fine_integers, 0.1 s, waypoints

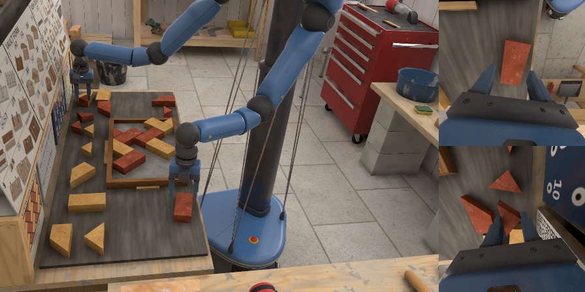R 460 -621 97, 1 -1 -100, 80 -59 1, 38. L 615 132 91, 0 0 -100, -63 78 0, 66. Base. Camera 1415 831 971, -68 -49 -54, -63 77 10
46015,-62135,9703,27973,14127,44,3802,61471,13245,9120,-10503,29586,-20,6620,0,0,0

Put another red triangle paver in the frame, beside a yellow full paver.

43952,-56758,10964,25594,18258,15,2119,61436,13292,9145,-10442,29607,-34,6620,-29,-1,-3
